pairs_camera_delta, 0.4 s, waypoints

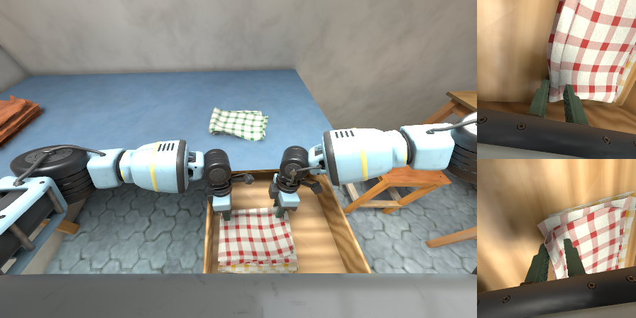R 135 176 544, -7 80 60, 5 60 -80, 24. L -39 183 539, 8 79 61, 5 61 -79, 24. Base. Head 0 52. Camera 1251, 0 -62 -78

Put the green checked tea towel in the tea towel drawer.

R: position x=-1 y=-28 z=-8 rotation rx=+9.6 ry=-0.1 rz=+0.7 grip=+4 | L: position x=-1 y=-28 z=-7 rotation rx=+9.6 ry=-0.4 rz=+0.3 grip=+4 | base forward=+0 left=+0 turn_left=+0.0 | head pan=-0.1 tilt=-0.1
